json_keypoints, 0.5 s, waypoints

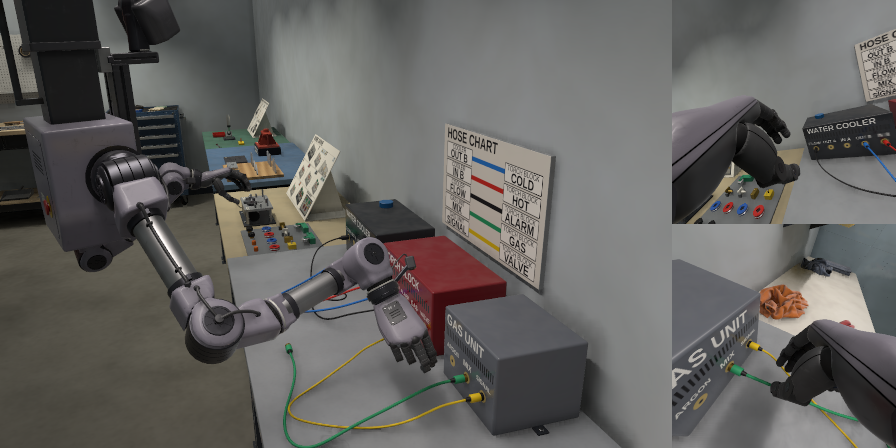R 441 -633 126, 34 -5 -94, -29 -95 -6, 23, tips 15 28 125, 22 66 125, 5 66 125, -11 40 66, -27 38 59. L 493 259 260, 58 -35 -73, -80 -12 -58, 41, tips 15 -19 124, 23 -75 125, 5 -74 125, -13 -75 122, -34 -75 109. Base. Camera -219 -1320 726, 53 78 -32, 82 -57 -3
{"right": {"points": [400.2, -626.9, 239.0, 447.7, -612.5, 127.6, 435.2, -653.2, 125.2], "thumb": [14.8, 28.0, 124.6], "index": [22.1, 65.7, 125.4], "middle": [5.0, 65.7, 125.0], "ring": [-11.3, 40.4, 66.1], "little": [-27.1, 37.7, 59.5]}, "left": {"points": [422.9, 301.5, 347.7, 468.3, 255.9, 242.0, 517.1, 263.0, 277.2], "thumb": [14.8, -19.0, 124.4], "index": [23.0, -74.7, 125.3], "middle": [5.0, -74.4, 125.4], "ring": [-13.3, -74.7, 121.8], "little": [-34.0, -75.2, 109.2]}, "base": [0.0, 0.0, 0.000]}

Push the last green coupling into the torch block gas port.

{"right": {"points": [399.3, -626.2, 239.2, 446.2, -611.4, 127.7, 433.4, -652.0, 125.1], "thumb": [14.7, 27.8, 124.5], "index": [22.2, 65.6, 125.4], "ring": [-11.4, 40.4, 66.2], "little": [-27.3, 37.6, 59.6]}, "left": {"points": [422.0, 302.1, 347.5, 467.2, 256.6, 241.7, 516.3, 263.7, 277.1], "thumb": [15.5, -19.1, 124.0], "index": [23.2, -74.1, 125.8], "middle": [5.0, -74.8, 125.9], "ring": [-13.6, -74.5, 121.8], "little": [-34.3, -74.9, 109.2]}, "base": [-81.5, 30.8, 0.000]}
